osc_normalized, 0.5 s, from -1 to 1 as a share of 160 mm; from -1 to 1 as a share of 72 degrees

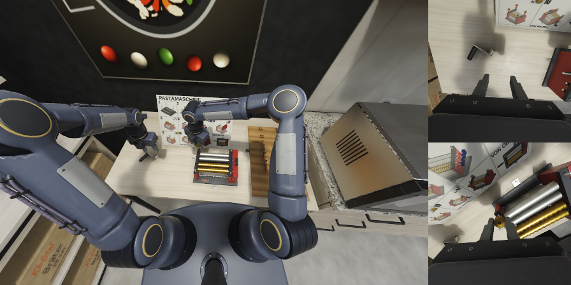R 453 51 996, 0 0 -100, -62 -79 0, 24. L 433 283 1003, 0 0 -100, -14 -99 0, 46. Base. Head -3 55. Camera 45 -3 1596, 57 -3 -82, -6 -100 0

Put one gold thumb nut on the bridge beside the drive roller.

[0.000, 0.002, -0.049, 0.000, 0.000, 0.000, 1.00, 0.000, 0.000, 0.000, 0.000, 0.000, 0.000, 0.16, 0.000, 0.000, 0.000, 0.000, 0.000]
